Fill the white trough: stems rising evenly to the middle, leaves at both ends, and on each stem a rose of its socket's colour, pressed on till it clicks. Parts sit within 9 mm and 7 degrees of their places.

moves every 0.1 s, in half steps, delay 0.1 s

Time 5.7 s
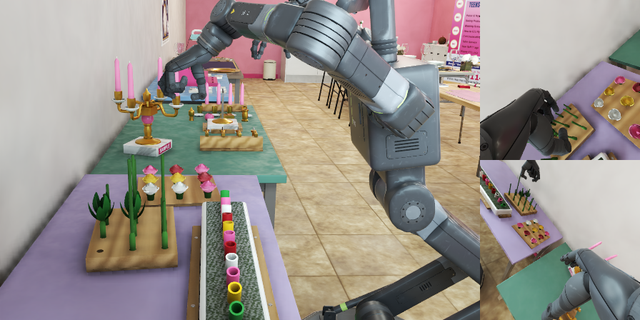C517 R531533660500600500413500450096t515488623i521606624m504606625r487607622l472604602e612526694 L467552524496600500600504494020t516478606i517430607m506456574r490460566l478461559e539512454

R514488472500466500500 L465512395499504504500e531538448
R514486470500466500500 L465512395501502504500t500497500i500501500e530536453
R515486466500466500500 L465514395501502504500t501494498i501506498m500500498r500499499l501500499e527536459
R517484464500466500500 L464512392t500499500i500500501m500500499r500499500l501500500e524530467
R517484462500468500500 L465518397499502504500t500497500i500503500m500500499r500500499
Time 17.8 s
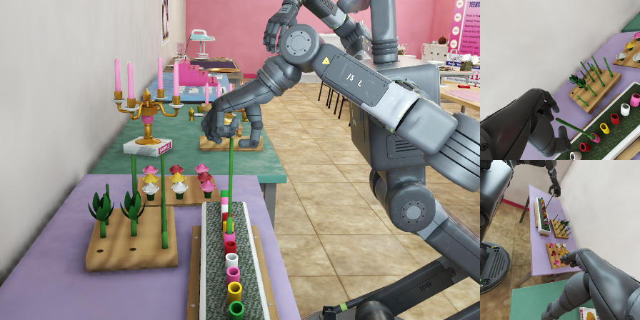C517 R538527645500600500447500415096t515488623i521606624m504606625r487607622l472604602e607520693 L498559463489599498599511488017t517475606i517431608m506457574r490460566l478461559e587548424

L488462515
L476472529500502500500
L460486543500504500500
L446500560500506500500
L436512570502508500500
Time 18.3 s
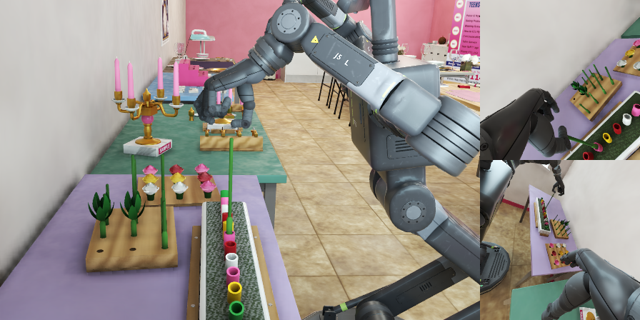C517 R538526645500600500447500415096t515488623i521606624m504606625r487607622l472604602e607520693 L493552468489599498599511487017t517475606i517431608m506457574r490460566l478461559e579541425

L434520576502508500500
L431526578502508500500e430462529
L434530576502510500500
L436532574502510500500
L436540572502508500500
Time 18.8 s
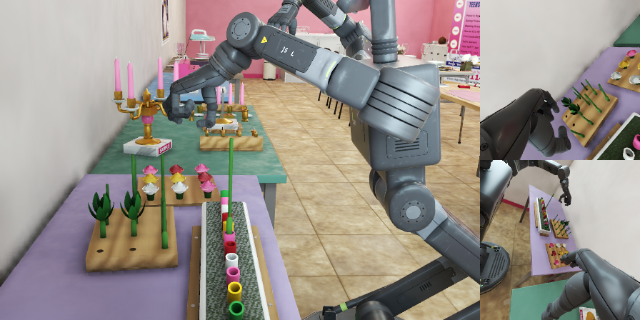C517 R538526645500600500447500415096t515488623i521606624m504606625r487607622l472604602e607520693 L475557488490599500597510479017t517475606i517431608m506457574r490460566l478461559e560531431

L439544569504508501500
L448548558502506500500
L460550545502506500500e458502529
L477544525
L491538511
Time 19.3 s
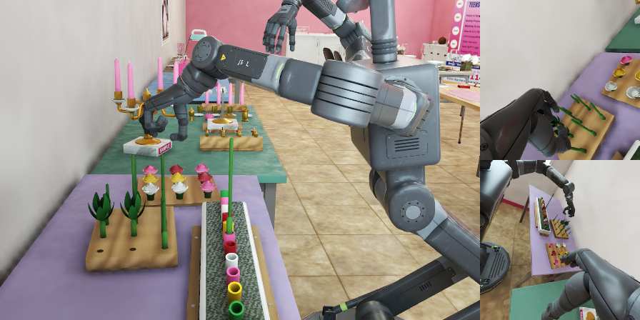C517 R538527646500600500447500415096t515488623i521606624m504606625r487607622l472604602e607520693 L460570505491600502596509473017t517475606i517431608m506457574r490460566l478461559e544530441

L500524502
L502510498
hold
hold
hold
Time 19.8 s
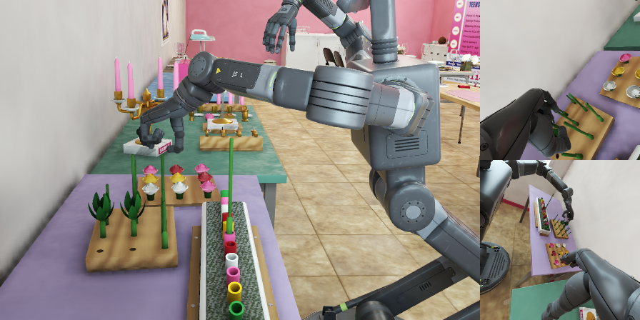C517 R538527646500600500447500415096t515488623i521606624m504606625r487607622l472604602e607520693 L459576506491600503596510472017t517475606i517431608m506457574r490460566l478461559e542532442

hold
hold
L502496498
hold
hold
L502498498
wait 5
L502514500t501495500i501506500
L502530500
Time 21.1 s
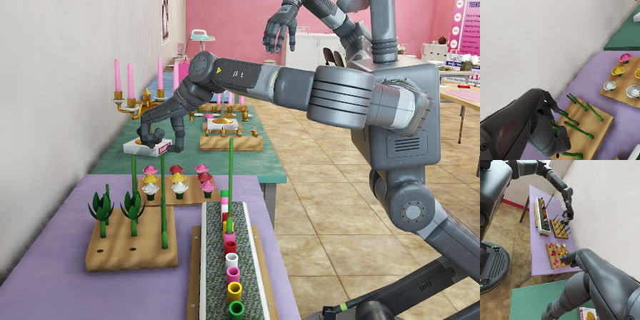C517 R538527646500600500447500415096t515488623i521606624m504606625r487607622l472604602e607520693 L459576506491600503596510472016t517475606i517432608m506457574r490460566l478461559e543532442

L504534501t500496500i501506500
L502526500t500498500i501506500
L502514500i501506500
L502504498t500498500i501506500
Lt500496500i500506500
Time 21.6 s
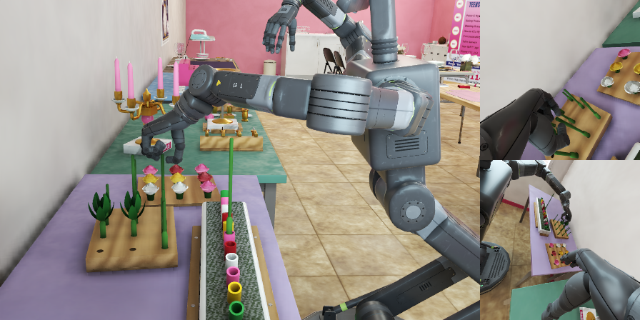C517 R538527646500600500447500415096t515488623i521606624m504606625r487607622l472604602e607520693 L459583507491600503596510472006t518470607i519441608m506457574r490460566l478461559e542535441

Lt500496500i500506499
Lt500496500
Lt500499499i500501499
Lt500499498i501503498m500500499r500500499l501500499
Lt500497498i501504498m500500497r500500497l501500497
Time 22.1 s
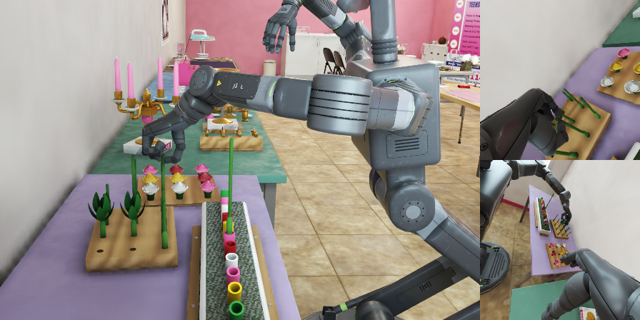C517 R538527646500600500447500415096t515488623i521606624m504606625r487607622l472604602e607520693 L459583507491600503596510472000t518466607i519447608m507457574r490460566l478461559e542535441

hold
L500494498i500504498m500500497r500500497l501500497
L500478498t500496499m500500497r500500497
L502460500i501505498m500500497r500500497l500500498
L504444499498502500500m500500497r500500497l500500498e504474501
